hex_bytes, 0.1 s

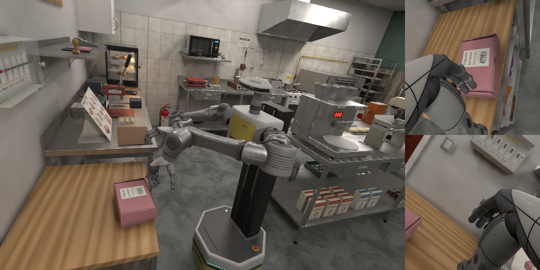R -210 578 1090, -51 82 -26, -73 -57 -37, 69, tips 12 9 134, 25 93 136, 6 93 135, -11 94 131. L -84 555 722, 22 97 -11, 86 -24 -46, 64, tips 12 -10 134, 25 -91 135, 7 -91 135, -12 -92 132. Base. Camera 785, 5 40 91, 99 -13 0

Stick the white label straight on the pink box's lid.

done
